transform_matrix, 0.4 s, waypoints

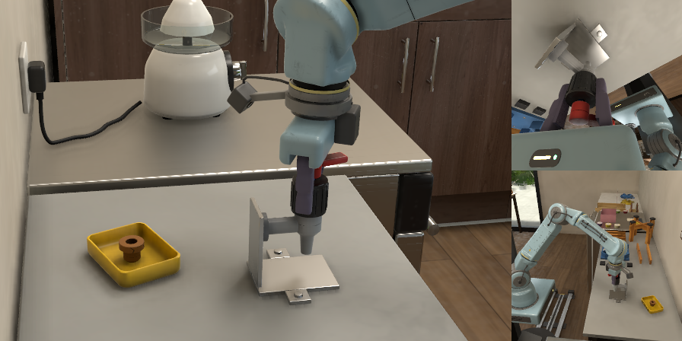R 576 -22 103, 0 0 -100, -47 -88 0, 37. Camera 820 789 495, -20 -89 -41, -98 20 3
matrix: 0.881 -0.473 0.004 0.576 -0.473 -0.881 0.001 -0.022 0.003 -0.003 -1.000 0.103; gripper: 0.037

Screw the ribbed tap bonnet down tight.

matrix: 0.854 -0.520 0.004 0.576 -0.520 -0.854 0.001 -0.021 0.002 -0.003 -1.000 0.103; gripper: 0.000
